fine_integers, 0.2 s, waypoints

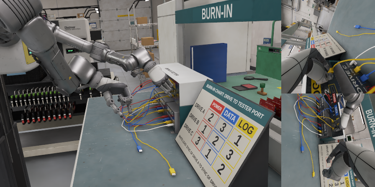R 508 -349 209, 35 -46 -82, 80 60 0, 14, tips 15 29 134, 17 72 135, 7 47 80, -11 43 71. L 740 -116 186, 58 6 -81, -6 100 3, 3, tips 16 -38 134, 18 -64 135, 7 -49 68, -11 -46 60. Base. Camera 458 -1206 523, 12 95 -28, 99 -15 -7
50777,-34853,20902,11461,23002,-3642,1434,1508,2927,13390,1656,7216,13537,693,4747,8016,-1069,4336,7127,74005,-11565,18600,-623,25237,619,267,1638,-3752,13436,1750,-6363,13506,737,-4914,6785,-1079,-4627,5998,0,0,0

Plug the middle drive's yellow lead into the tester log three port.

50820,-34867,20865,11456,23004,-3661,1444,1472,2916,13389,1641,7244,13536,688,4738,8015,-1068,4335,7135,74895,-11408,18425,-443,25188,423,0,2128,-7501,11559,2494,-2769,11508,734,-4918,6803,-1075,-4556,6053,5,2,-1
